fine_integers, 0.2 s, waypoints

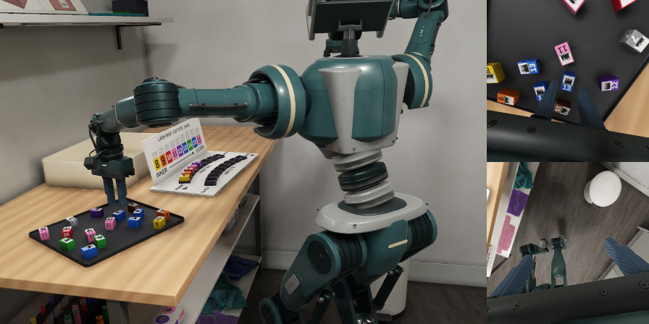R 416 -296 1136, 0 0 -100, 0 -100 0, 110. L 257 579 880, 0 -1 -100, 85 53 0, 31. Base. Camera -886 775 1314, 85 -43 -29, -46 -89 -4
41591,-29613,113565,-31415,-3,-2,11000,25676,57901,87988,15177,27415,-143,3134,0,0,0

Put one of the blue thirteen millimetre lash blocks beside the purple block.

41596,-29613,113568,-31417,-5,-5,11000,25676,57901,86488,15205,27406,-139,3134,2,-2,-1
